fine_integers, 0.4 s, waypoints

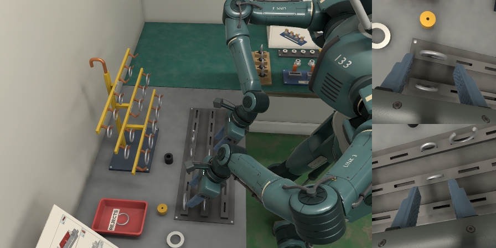R 416 19 86, 50 -3 -87, -8 -100 -1, 42. L 495 213 82, 51 -4 -86, -7 -100 1, 60. Base. Camera 459 794 969, 5 -70 -72, -100 -4 -4
41596,1899,8571,30280,-1219,8040,4183,49533,21324,8198,30044,-947,8187,6044,0,0,0

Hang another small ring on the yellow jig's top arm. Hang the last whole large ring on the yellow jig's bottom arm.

44764,1704,3074,30254,-1325,8033,4183,52167,20960,3681,30138,-1113,8014,6044,-15,6,1
